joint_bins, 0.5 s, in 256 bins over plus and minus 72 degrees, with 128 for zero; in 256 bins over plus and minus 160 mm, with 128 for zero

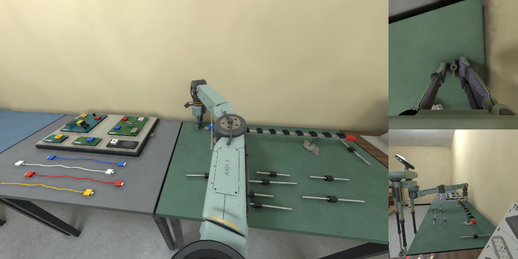R joints 8 101 -97 42 -78 93 -50, 899 158 20, 0 0 -100, 99 -10 0, 26. Torso joints 606. Base. Camera 240 21 499, 77 19 -61, 24 -97 0

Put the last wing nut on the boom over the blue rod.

128 128 128 128 128 128 128 1 128 128 128 128
